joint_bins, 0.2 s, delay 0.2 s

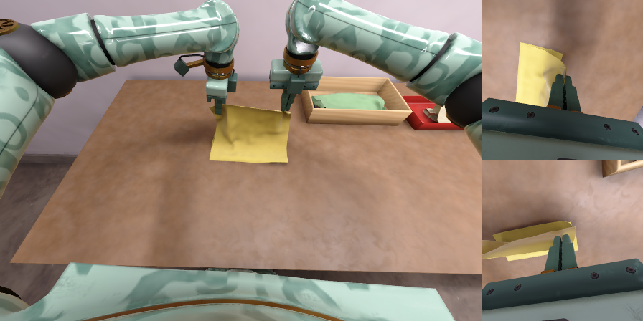R joints 99 22 -83 82 122 -116 -82, 572 -97 149, 7 -1 -100, 2 -100 1, 2. L joints 104 18 -95 79 123 -111 8, 573 95 127, 6 11 -99, 100 2 6, 2. Torso joints 259. Base. Camera 170 4 479, 54 3 -84, 6 -100 0

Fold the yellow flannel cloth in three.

120 126 128 123 121 133 122 7 120 128 128 124 119 135 124 2 128 128 128 128
